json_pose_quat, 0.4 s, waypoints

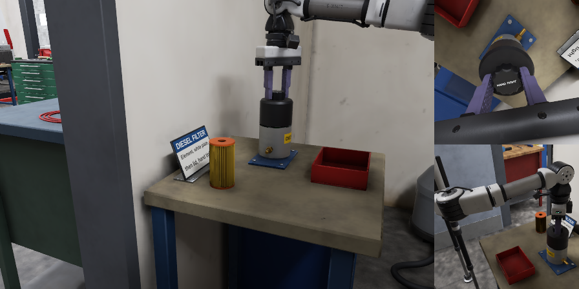R 722 440 181, 0 0 -100, -67 74 0, 41. Base. Camera -194 339 324, 92 27 -30, 28 -96 -1
{"arm": {"position": [0.722, 0.440, 0.181], "rotation": [0.001, 0.357, -0.934, -0.002], "gripper": 0.041}, "base": [0.000, 0.000, 0.000]}

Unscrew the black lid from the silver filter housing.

{"arm": {"rotation": [0.001, 0.513, -0.858, -0.002], "gripper": 0.031}}
